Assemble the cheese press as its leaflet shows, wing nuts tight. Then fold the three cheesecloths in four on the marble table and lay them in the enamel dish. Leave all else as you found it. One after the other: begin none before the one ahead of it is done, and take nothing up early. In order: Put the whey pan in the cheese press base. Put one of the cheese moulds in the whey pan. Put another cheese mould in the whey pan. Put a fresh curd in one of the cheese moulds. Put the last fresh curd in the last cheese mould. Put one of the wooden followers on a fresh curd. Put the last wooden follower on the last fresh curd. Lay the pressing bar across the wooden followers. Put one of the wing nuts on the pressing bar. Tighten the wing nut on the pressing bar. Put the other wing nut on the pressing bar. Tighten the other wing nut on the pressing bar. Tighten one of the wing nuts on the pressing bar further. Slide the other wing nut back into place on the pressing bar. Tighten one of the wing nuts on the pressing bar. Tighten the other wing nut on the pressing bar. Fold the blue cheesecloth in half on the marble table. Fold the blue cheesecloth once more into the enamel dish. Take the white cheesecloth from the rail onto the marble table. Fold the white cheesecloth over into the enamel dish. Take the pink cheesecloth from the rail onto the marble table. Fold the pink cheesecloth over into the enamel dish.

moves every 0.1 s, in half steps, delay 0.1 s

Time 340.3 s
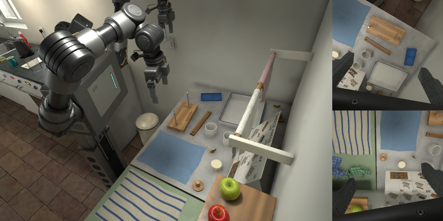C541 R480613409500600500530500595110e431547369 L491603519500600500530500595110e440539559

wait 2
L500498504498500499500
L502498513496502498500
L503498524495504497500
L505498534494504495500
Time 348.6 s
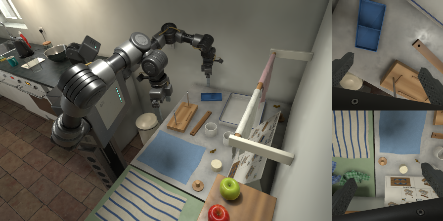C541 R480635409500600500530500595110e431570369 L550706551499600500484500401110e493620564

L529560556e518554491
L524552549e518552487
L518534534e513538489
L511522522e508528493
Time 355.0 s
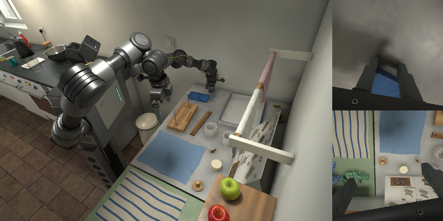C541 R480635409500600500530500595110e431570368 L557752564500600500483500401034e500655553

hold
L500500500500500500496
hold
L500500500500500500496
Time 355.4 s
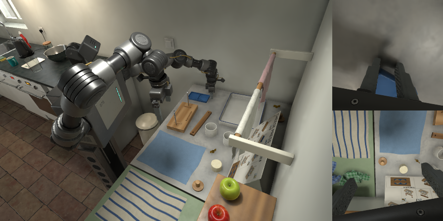C541 R480635409500600500530500595110e431570368 L557752564500600500483500401026e500655553

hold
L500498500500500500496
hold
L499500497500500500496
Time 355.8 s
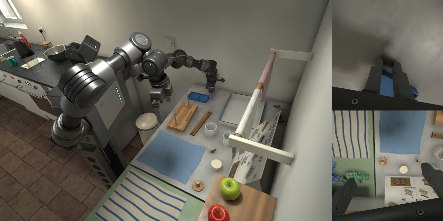C541 R480635409500600500530500595110e431570368 L557752564500600500483500401018e500655553

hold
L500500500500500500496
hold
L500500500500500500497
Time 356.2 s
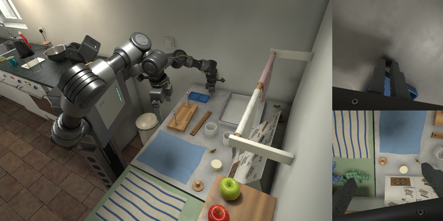C541 R480635409500600500530500595110e431570368 L557752564500600500483500401010e500655553

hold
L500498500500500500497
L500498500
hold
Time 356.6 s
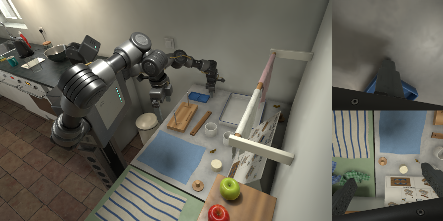C541 R480635409500600500530500595110e431570368 L557752564500600500483500401000e500655553

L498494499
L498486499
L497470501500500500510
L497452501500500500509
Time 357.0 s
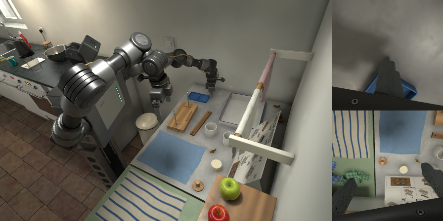C541 R480635409500600500530500595110e431570368 L557749563500600500483500401000e500653555

L493440501500500500528
L487432500
L483434502500500500540
L481436501500500500538
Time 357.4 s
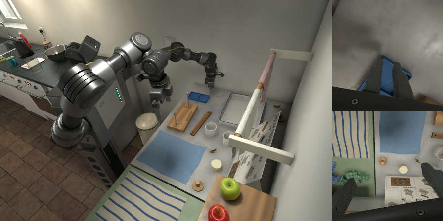C541 R480635409500600500530500595110e431570368 L555737564500600500483500401032e497643562

L479442500500500500540
L479442498500500500536
L479446500500500500540
L482450500499500502528
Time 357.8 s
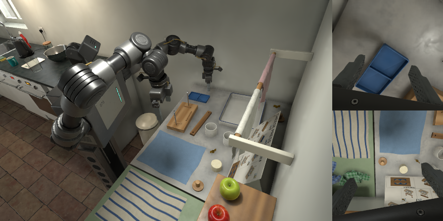C541 R480635409500600500530500595110e431570368 L551726564501600500483500401082e494637568

L487460500499500502520
L491472500
L494486499
hold
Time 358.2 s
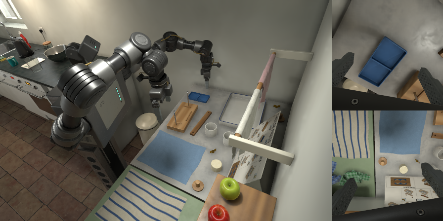C541 R480635409500600500530500595110e431570368 L548719564500600500483500401109e490632572

hold
hold
L495508502500504500500
L486516504500508500500
L476532508500516500500
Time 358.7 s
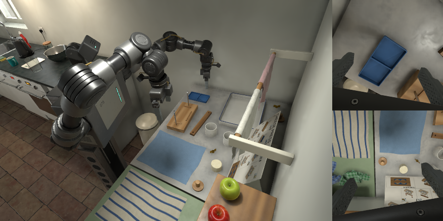C541 R480635408500600500530500595110e431570368 L547720564500600500481500402109e490632573

L466548509500522500494
L456562511500530500500
L451570512500532500492
L452570513500532500500
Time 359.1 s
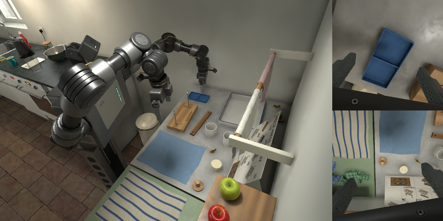C541 R480635409500600500530500595110e431570368 L539732566500600500463500407101e485637579

L458570512500528500500
L469566507500520500500e490536515
L480562503500512500500
L490554502
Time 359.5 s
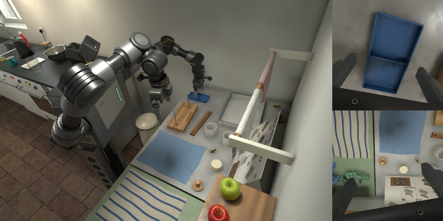C541 R480635409500600500530500595110e431570369 L533746568500600500449500414101e483644582

L497544501
L500532500
L500520500
L500508500
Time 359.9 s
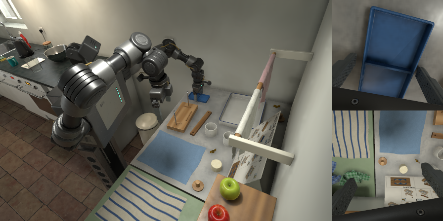C541 R480635409500600500530500595110e431570369 L532753568499600500449500414101e484647580

hold
hold
hold
L500500500500500500491
hold
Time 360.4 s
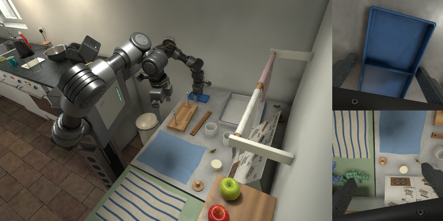C541 R480635409500600500530500595110e431570369 L533753568500600500449500414099e484648580

hold
hold
L500498500500500500493
hold
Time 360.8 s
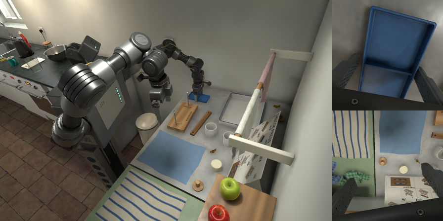C541 R480635409500600500530500595110e431570369 L533753568500600500449500414086e484648580

L500500500500500500496
hold
L498500499500500500495
hold
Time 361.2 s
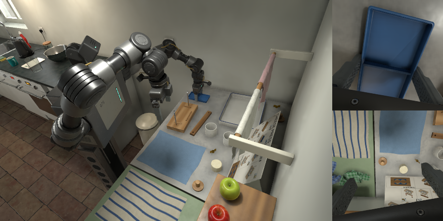C541 R480635409500600500530500595110e431570369 L533753568500600500449500414083e484648580

hold
L500500500
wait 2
L500492500
L500484500
L501466498
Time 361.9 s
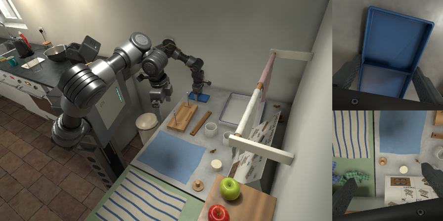C541 R480635409500600500530500595110e431570369 L533752568500600500449500414082e484647581

L501452498
L503436495501498498500
L506426492500494500500
L516420483500486500500
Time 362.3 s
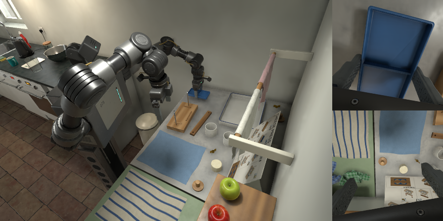C541 R480635409500600500530500595110e431570369 L533742568501600501450501414082e482643583

L523416478500480500500
L526420473500474500500
L526428468500470500500
L520444463499468502500
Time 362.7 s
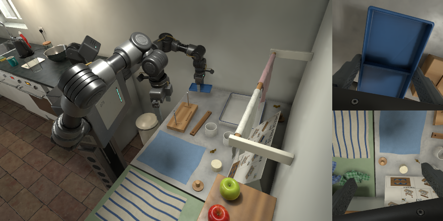C541 R480635409500600500530500595110e431570369 L537726563501600500463500407082e482637582

L515460458500466500500
L506480454500464500500e516484479
L504492450500462500500e517484477
L500498448500462500500e517486477
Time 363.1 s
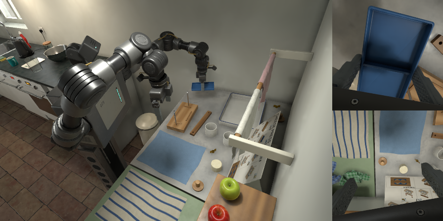C541 R480635409500600500530500595110e431570369 L540719553500600500490500400082e487632577

L501498446500460500500e517490477
L498498447500462500500
L500500448499462502500
L500500448500462500500e518496474
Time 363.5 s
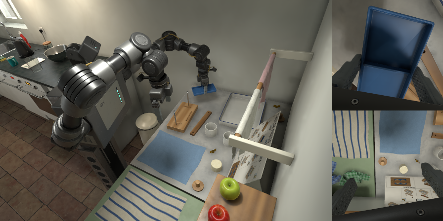C541 R480635409500600500530500595110e431570369 L540719543500600500517500402082e490631572

L500500448500460500500e516488474
L498498447500462500500
L499498445500462500500
L497500446500462500500
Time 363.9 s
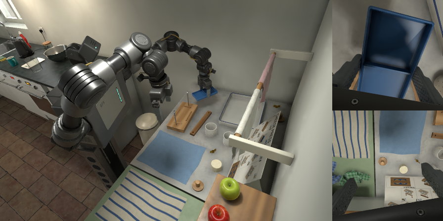C541 R480635409500600500530500595110e431570369 L540719532500600500543500410082e494630566

L490502445498460499500
L478506443498460499500e512494477
L467508438500460500500e511490479
L454510433500462500500e512496477
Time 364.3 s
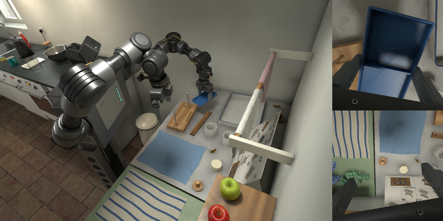C541 R480635409500600500530500595110e431570369 L536720521501600500566500425082e496630561

L443512432499462502500
L439516436499464502500
L438518447499466502500
L432522466500474500500
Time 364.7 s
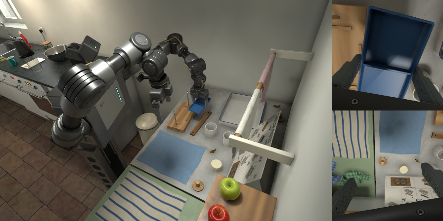C541 R480635408500600500530500595110e431570369 L525723508500600500583500444082e499632558

L428524487500482500500
L424528512500490500500
L422530529499494502500e480516542
L423534539499498502500
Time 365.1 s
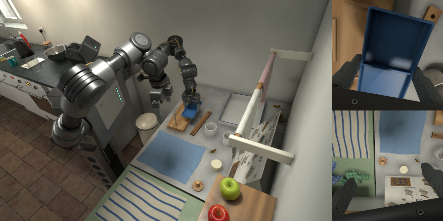C541 R480635408500600500530500595110e431570369 L512728508501600501588500452082e498635560

L429534535
L445534527
L461530518
L481522510
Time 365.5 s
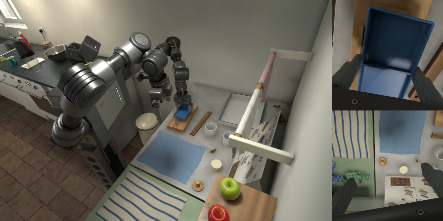C541 R480635409500600500530500595110e431570369 L498736515500600500588500452082e493640569

L491516504
hold
hold
hold
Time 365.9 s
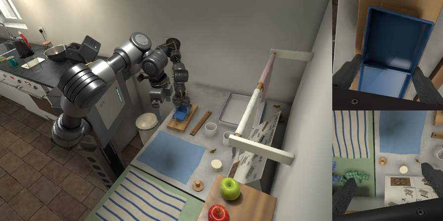C541 R480635409500600500530500595110e431570369 L497738515500600500588500452082e493642569

L500502500
L500504500
L500508500
L500512500
L500516500
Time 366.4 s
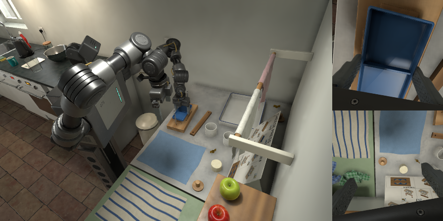C541 R480635409500600500530500595110e431570369 L497740515500600500588500452082e493643569

L500518500
L500516500500498500500
L500514500
L500510500
